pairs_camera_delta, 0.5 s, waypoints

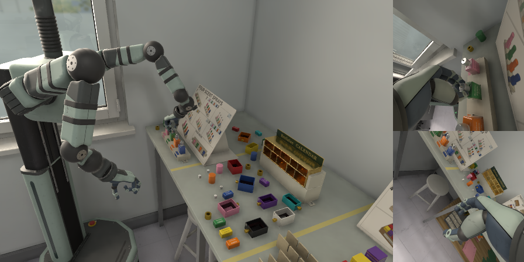R -243 214 902, -3 89 45, 82 -24 51, 48, tips 13 9 105, 20 69 105, 6 70 105, -8 33 55. L -128 -5 1369, -3 89 46, 87 25 -42, 11, tips 13 -27 104, 20 -53 105, 5 -49 104, -8 -34 50. Base. Camera 708, 2 -89 -46

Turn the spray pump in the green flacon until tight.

R: position x=+0 y=-1 z=+1 grip=+1 thumb thumb_x=+0 thumb_y=+0 thumb_z=+0 index index_x=+0 index_y=-1 index_z=+0 middle middle_x=+0 middle_y=+0 middle_z=+0 ring ring_x=+0 ring_y=+0 ring_z=+0 | L: position x=-2 y=-2 z=-1 rotation rx=-1.7 ry=+48.5 rz=+25.1 grip=-11 thumb thumb_x=+0 thumb_y=-7 thumb_z=-2 index index_x=-1 index_y=+7 index_z=-2 middle middle_x=+0 middle_y=+1 middle_z=+0 ring ring_x=+0 ring_y=-1 ring_z=-2 | base forward=+0 left=+0 turn_left=+0.0
